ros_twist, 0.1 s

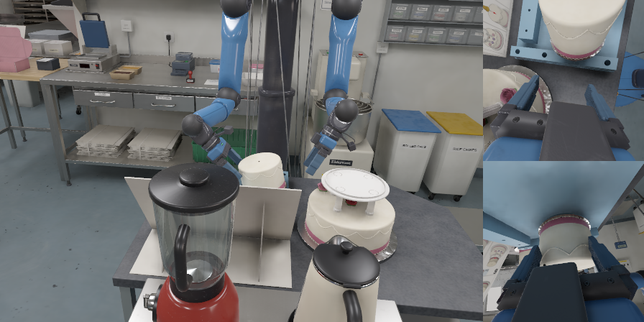R 456 -216 96, 13 71 -69, -98 18 0, 94. L 500 23 127, 11 -48 -87, -96 17 -22, 92. Base. Camera 1598 -308 696, -89 8 -44, 7 100 3

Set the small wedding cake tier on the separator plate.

right_twist: {linear: {x: 0.006, y: 0.032, z: 0.039}, angular: {x: 0.00, y: 0.00, z: 0.00}}
right_gripper: {position: 0.094}
left_twist: {linear: {x: 0.000, y: 0.000, z: 0.000}, angular: {x: 0.00, y: 0.00, z: 0.00}}
left_gripper: {position: 0.092}
cmd_vel: {linear: {x: 0.000, y: 0.002}, angular: {z: 0.01}}
